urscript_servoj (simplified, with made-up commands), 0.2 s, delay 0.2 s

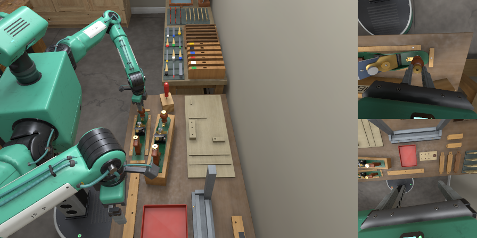R joints 13 118 9 118 126 -96 29, 376 -438 523, 0 0 -100, 0 -100 0, 110. L joints 87 64 -122 131 65 -66 -125, 379 294 97, 0 1 -100, 30 95 1, 24. Torso joints 688. Base. Camera 497 -705 1116, 7 65 -76, 99 -12 -1
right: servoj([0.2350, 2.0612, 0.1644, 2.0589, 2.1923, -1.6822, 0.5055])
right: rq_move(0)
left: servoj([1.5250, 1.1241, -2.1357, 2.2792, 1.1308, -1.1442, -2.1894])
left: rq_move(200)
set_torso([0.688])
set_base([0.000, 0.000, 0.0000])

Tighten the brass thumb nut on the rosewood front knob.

right: servoj([0.2327, 2.0640, 0.1677, 2.0550, 2.1951, -1.6838, 0.5034])
left: servoj([1.4463, 1.1455, -2.0401, 2.2812, 1.1265, -1.1825, -1.2823])
left: rq_move(165)
set_torso([0.687])
set_base([0.000, 0.000, 0.0004])
